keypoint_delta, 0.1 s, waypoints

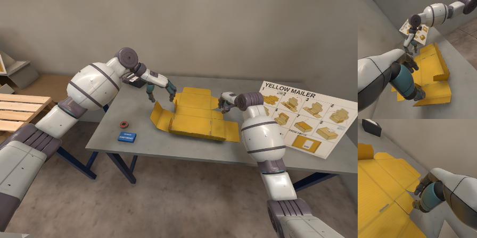R 271 623 621, -3 98 18, -15 -18 97, 18, tips 21 39 153, 30 77 154, 6 77 154. L -89 499 572, 8 100 3, -99 8 -7, 75, tips 21 -10 153, 30 -105 155, 6 -106 154. Base. Head 3 49. Camera 1497, 0 76 65, 100 0 0

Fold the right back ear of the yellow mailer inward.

R539532495500498509507499501t500500500i500500500m500499499 L497504508475492502485508489t500500500i500501500m500500500 B500500500 E499500
